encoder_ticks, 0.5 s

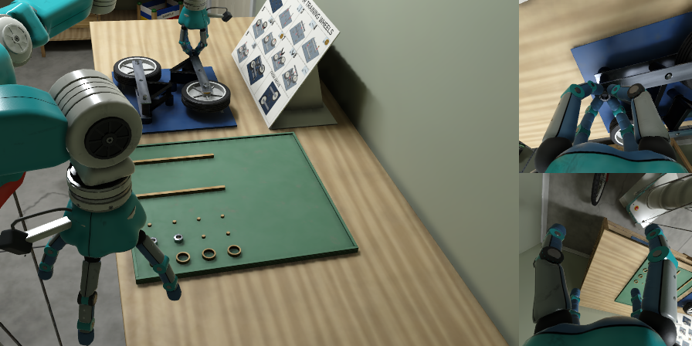R joints 134 57 -115 89 -46 83 130, 460 -211 1175, -1 0 -100, -7 100 0, 126, tips 0 -73 123, 72 0 123, 0 72 123, -72 0 123. L joints 30 93 -47 34 -71 84 -85, 258 828 941, -1 0 -100, 83 -55 0, 13, tips 0 13 122, 13 0 122, 0 -14 123, -13 0 122. Torso joints 443. Base. Camera 666 -617 1677, -10 79 -61, 98 19 9
3576,2698,735,3066,1525,2995,3525,126,0,-73,123,72,0,123,0,72,123,-72,0,123,2387,3108,1517,2432,1239,3000,1082,13,0,13,122,13,0,122,0,-14,123,-13,0,122,443,0,0,2048

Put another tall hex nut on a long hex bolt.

3576,2697,735,3065,1526,2996,3525,126,0,-73,123,72,0,123,0,72,123,-72,0,123,2384,3097,1542,2415,1215,3007,361,1,0,4,118,0,2,115,0,-1,116,0,2,115,443,0,0,2048
